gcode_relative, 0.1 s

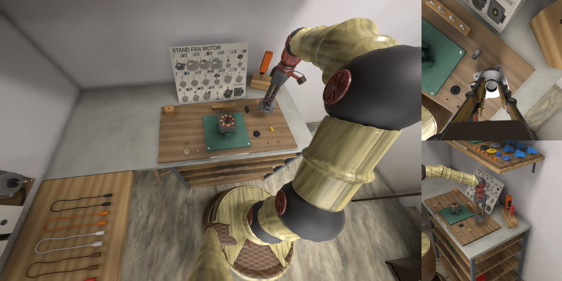R 587 -97 130, 1 0 -100, 77 -64 0, 30. Camera 41 193 677, 47 2 -88, 3 -100 0

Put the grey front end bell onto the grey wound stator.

G91 G1 X-10.6 Y12.4 Z10.7 A-0.2 B0.1 C7.2 S20.7
